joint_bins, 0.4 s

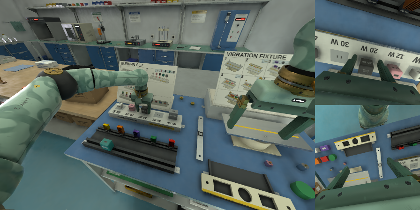R joints 137 43 -103 115 -97 110 -147, 413 -175 238, 0 0 -100, 0 100 0, 110. L joints 106 32 -109 73 126 -91 66, 601 234 32, 0 0 -100, -1 100 0, 60. Torso joints 273. Base. Camera 176 24 456, 74 22 -63, 28 -96 0

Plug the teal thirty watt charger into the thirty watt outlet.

128 128 128 128 128 128 128 255 154 182 119 222 120 124 168 140 128 128 128 128
